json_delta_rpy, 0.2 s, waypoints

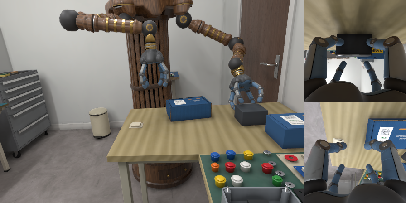R 564 -265 211, 11 -4 -99, 89 44 8, 102, tips 0 -49 179, 50 0 179, 0 73 179, -72 0 179. L 812 155 74, 67 -36 -65, -8 83 -55, 100, tips 0 60 179, 60 0 179, 0 -60 179, -60 0 179. Base. Camera 1510 -675 440, -88 36 -31, 40 91 -8

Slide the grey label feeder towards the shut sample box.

{"right": {"position": {"x": -1.0, "y": 0.0, "z": 0.3}, "grip": 0.50, "thumb": {"thumb_x": 0.0, "thumb_y": 0.3, "thumb_z": -0.2}, "index": {"index_x": -0.2, "index_y": -0.1, "index_z": -0.1}, "middle": {"middle_x": 0.0, "middle_y": -5.0, "middle_z": 0.0}, "ring": {"ring_x": 5.0, "ring_y": 0.0, "ring_z": 0.0}}, "left": {"position": {"x": 15.6, "y": -11.2, "z": -0.5}, "rotation": {"roll": 0.4, "pitch": -0.5, "yaw": 0.1}, "thumb": {"thumb_x": 0.0, "thumb_y": 0.1, "thumb_z": 0.0}, "index": {"index_x": -0.7, "index_y": 0.0, "index_z": -0.1}, "middle": {"middle_x": 0.0, "middle_y": -0.1, "middle_z": -0.1}, "ring": {"ring_x": -0.1, "ring_y": 0.0, "ring_z": -0.1}}, "base": {"forward": -0.2, "left": 0.0, "turn_left": 0.0}}
